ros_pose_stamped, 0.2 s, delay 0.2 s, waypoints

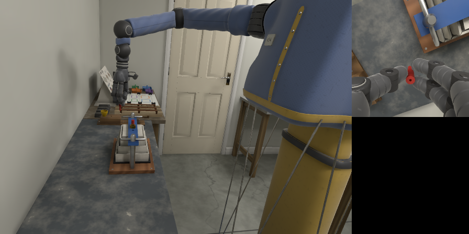R 689 -464 213, 1 2 -100, 46 89 2, 7, tips 0 -16 176, 15 13 177, -15 14 178. Camera 671 725 551, -22 -92 -33, -97 20 9
pose: {position: {x: 0.6892, y: -0.4637, z: 0.2128}, orientation: {x: 0.237, y: 0.971, z: 0.011, w: 0.005}}
gripper: {position: 0.0065}
thumb: {thumb_x: 0.0000, thumb_y: -0.0156, thumb_z: 0.1764}
index: {index_x: 0.0152, index_y: 0.0127, index_z: 0.1774}
middle: {middle_x: -0.0152, middle_y: 0.0141, middle_z: 0.1783}

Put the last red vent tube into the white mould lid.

pose: {position: {x: 0.6607, y: -0.3556, z: 0.2328}, orientation: {x: 0.352, y: 0.936, z: 0.012, w: 0.000}}
gripper: {position: 0.0040}
thumb: {thumb_x: 0.0000, thumb_y: -0.0149, thumb_z: 0.1764}
index: {index_x: 0.0152, index_y: 0.0126, index_z: 0.1782}
middle: {middle_x: -0.0152, middle_y: 0.0115, middle_z: 0.1775}
